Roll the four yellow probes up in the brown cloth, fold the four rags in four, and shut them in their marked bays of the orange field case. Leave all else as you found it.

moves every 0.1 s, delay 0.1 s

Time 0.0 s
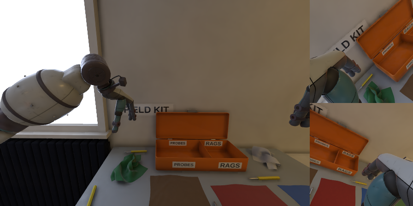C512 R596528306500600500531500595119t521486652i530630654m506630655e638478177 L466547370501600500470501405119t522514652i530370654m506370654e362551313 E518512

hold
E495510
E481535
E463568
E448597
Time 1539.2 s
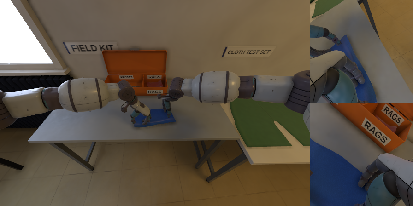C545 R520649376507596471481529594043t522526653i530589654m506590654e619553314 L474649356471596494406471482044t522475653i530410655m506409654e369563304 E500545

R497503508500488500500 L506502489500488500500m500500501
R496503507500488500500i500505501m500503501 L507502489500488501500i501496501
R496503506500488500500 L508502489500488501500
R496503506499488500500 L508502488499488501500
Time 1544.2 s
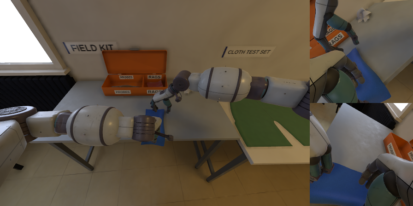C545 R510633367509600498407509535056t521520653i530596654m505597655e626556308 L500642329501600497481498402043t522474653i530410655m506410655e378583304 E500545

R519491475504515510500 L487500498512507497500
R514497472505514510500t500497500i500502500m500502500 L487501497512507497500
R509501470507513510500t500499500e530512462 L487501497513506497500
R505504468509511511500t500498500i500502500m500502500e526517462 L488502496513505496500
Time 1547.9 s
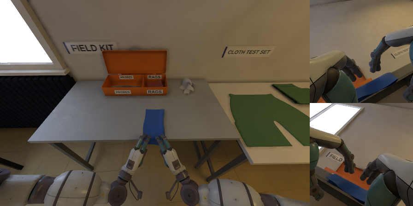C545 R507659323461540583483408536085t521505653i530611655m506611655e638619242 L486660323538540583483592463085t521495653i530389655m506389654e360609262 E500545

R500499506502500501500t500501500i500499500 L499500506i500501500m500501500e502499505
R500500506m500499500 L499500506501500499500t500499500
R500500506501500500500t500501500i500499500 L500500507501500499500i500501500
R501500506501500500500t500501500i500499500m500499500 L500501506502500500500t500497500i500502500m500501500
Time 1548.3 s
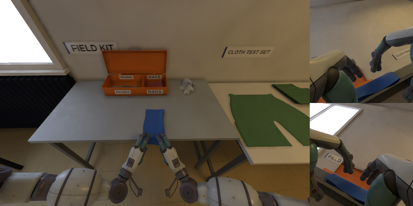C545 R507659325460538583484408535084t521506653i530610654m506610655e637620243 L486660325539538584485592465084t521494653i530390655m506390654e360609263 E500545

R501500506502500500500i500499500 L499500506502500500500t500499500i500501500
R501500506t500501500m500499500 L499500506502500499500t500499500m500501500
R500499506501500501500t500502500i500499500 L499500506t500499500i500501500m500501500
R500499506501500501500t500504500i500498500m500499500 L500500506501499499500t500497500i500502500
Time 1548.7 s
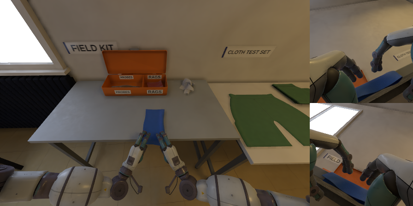C545 R508658327460536584484407533082t522506653i530609654m506609655e637620244 L486660327539536585485593467082t521493653i530391655m506391655e361609264 E500545

R500500506502500501500t500501500 L499500506502499499500t500499500i500501500m500501500
R500500506t500501500i500499500 L499500505t500497500i500503500m500504500
R501499505502501501500t500505500i500496500m500498499 L499499504502500499500t500496500i500503500m500502500
R501497505502501501500t500501500i500499500m500499500 L500498504502500499500t500499500i500501500
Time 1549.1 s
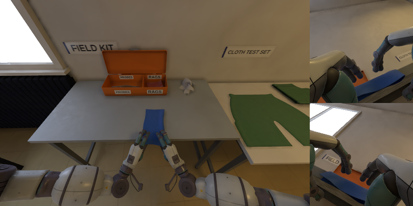C545 R508658330460534585485406531079t522509653i530607654m506609655e636620245 L486659330539534586487594469076t521490653i530394655m506393655e362610265 E500545

R501498503502500501500t500503500i500496500m500496500 L499498502t500497500i500503500m500503500
R501497501t500505500i500495500m500494500 L499497500t500495500i500505500m500505500
R501497497499500500500t500506500i500494500m500491500 L500497497t500494500i500506500m500506500
R500496495t500508500i500495500m500490500 L500497495499500501500t500493500i500505500m500507500
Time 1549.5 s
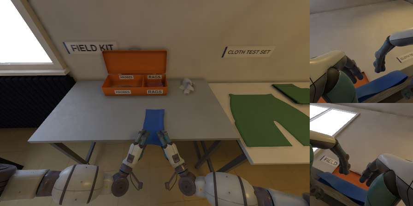C545 R508657331460532586486405529068t522514653i530602654m506603654e635621245 L485658330539532586487595471068t522486653i530398655m506397655e362609265 E500545

R500496494498500499500t500504500i500494500m500495500 L500497494498500501500i500506500m500506500
R500497494t500503500i500495500m500495500 L500497494498500501500i500505500m500505500
R501498494498500499500t499504500i500495500m500495500 L500497494498500501500t500496500i500505500m500505500
R500498494498500499500t499507500i500495500e504496500 L499497495498500501500t500493500i500505500m500505500e496495501
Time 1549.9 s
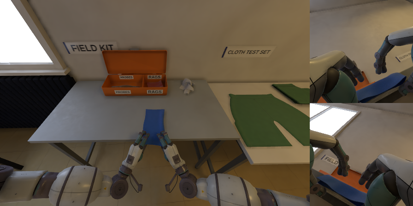C545 R508656328460535585485406532053t522520653i530594655m506593654e637619243 L485657328538535585486594468054t522480653i530406655m506405655e360608263 E500545

R500497495498500499500t500504500i500495500m500495500 L499497495498500501500t500496500i500505500m500505500
R500498496498500499500t500504500i500495500m500495500 L500498497498500501500t500497500i500505500m500505500
R500497497498500499500t500504500i500495500m500495500 L500498498497500501500t500497500i500505500m500505500
R500497498497500499500t500504500i500495500m500496500 L500497499t500496500i500505500m500505500
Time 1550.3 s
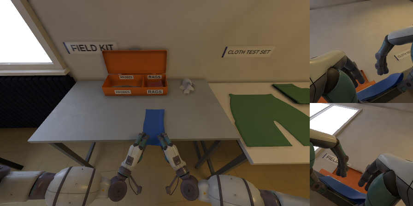C545 R508655326461538584484407534042t521525653i530589655m506588654e638618243 L485656326538538584485593465043t522475653i530412655m506411655e359607263 E500545

R500498500497500499500t500504500i500496500m500497500 L500497499498500501500t500496500i500504500m500505500
R500498500498500499500t500504500i500497500m500497500 L500498499498500501500t500496500i500503500
R500497500498500499500t500504500i500497500m500497500 L500498499497500501500t499496500i500503500m500503500
R500498499498500499500t500505500i500497500m500497500 L500498499t499496500i500503500m500502500
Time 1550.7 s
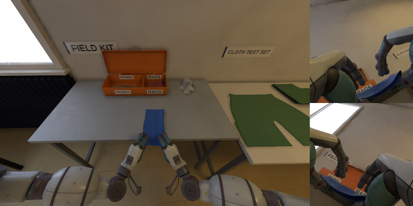C545 R508654326461541583483409537033t521530653i530584655m506583654e639617243 L485656326537541583483591462033t522470653i530417655m506417655e358606263 E500545

R500498499498500499500t500504499m500499499 L500498500498501501500t500495500i500503500m500503500
R500498499498500499500t501510498i500493499m500497499 L500498500498501501500t500495500
R501497500498500499500t500501500i500498500m500498500 L500497500497500501500t500495499i500503499m500502499
R501498500498500499500t500501501i500498500m500497501 L500497499497500501500t499500500i500501500m500501500
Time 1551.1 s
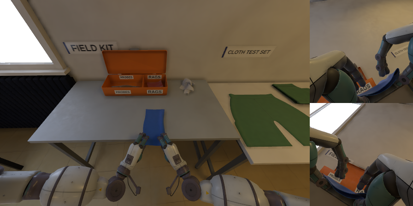C545 R508653326462544581481410540020t522538652i530578654m506580653e640616243 L485655326537544582482590460024t521465653i530420655m506420655e357604263 E500545

R500498500498500499500t499500500m500501500 L500498499498500501500t500498500i500502500m500502500
R500498499498500499500t500499500i500501500m500500501 L500499500499500501500t501493498i500504499m500502499
R500499500t499500500i500501500 L500500500t501500500i501500500m500501500
Rt500508498i500495498m500497499 Lt500499500i501500500
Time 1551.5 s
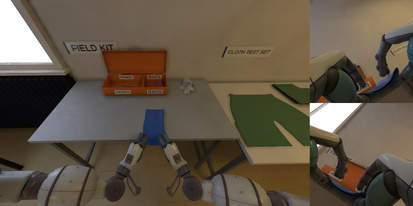C545 R509653325463547580480412543022t522537653i530578654m506580655e641615243 L485654325537547580481588457016t522460652i530424654m506422654e356604263 E500545

Rt500499500i500501500m500498499 Lt500493499i500504499m500502500
Rt501500500i500501500 Lt501484495i499510497m500505498
Rt501506499i500497500m500497500 Lt502482494i499512496m500507497
Rt501516495i500490497m500494498 Lt499509502i500495502m500498501
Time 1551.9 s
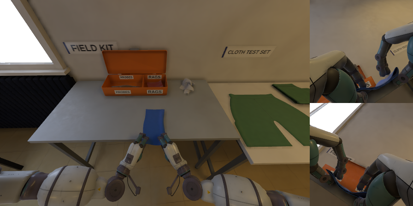C545 R509653325463547580480412543019t522539652i530578654m506578654e641615243 L485654325537547580481588457002t522450650i530430652m506425653e356603263 E500545

Rt502519494i500488496m500493498 Lt499514504i500491503
Rt499493502i500505501m500502501 Lt499515504i500491503
Rt499493503i500504502m500502501 Lt500505502i500497501
Rt499496501i500502501m500501500 Lt500500501i500501500
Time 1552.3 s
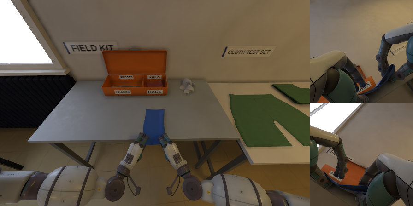C545 R509653325463547580480412543007t522547651i530573653m506574653e641615243 L485654325537547580481588457021t521463653i530421655m506422654e356603263 E500545

Rt500494502i500503502m500503501 Lt500498499
Ri500503501
hold
Ri500501500
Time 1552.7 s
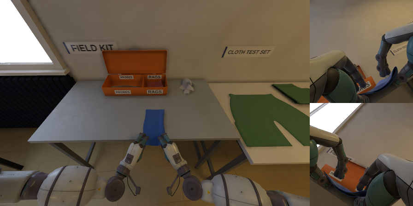C545 R509653325463547580480412543017t522539653i530577655m506577654e641615243 L485654325537547580481588457019t522462653i530422655m506422654e356603263 E500545

Rt500501500i500499500m500499500 Lt500501501i500502500m500501500
Rm500498500 Lm499500500
L500499500t500494498i500505498m500502499
R500499500 Lt500497500i500501500m500501500
Li500499500
hold
